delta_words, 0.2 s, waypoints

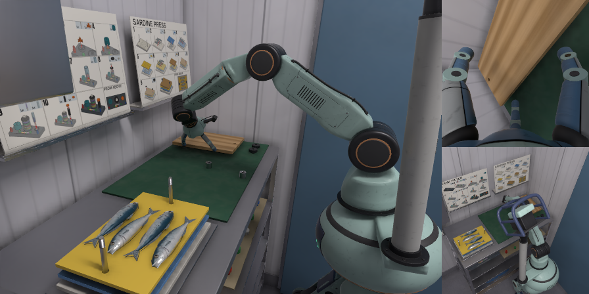R -71 402 1157, 24 67 70, -23 74 -63, 142, tips 0 -82 147, 71 41 147, -71 41 147. Base. Camera 1381, 1 36 93, 100 -4 0

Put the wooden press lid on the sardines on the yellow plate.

R down 8 away 4 tipaway 0t500499500i500500500m500499500 B500500500
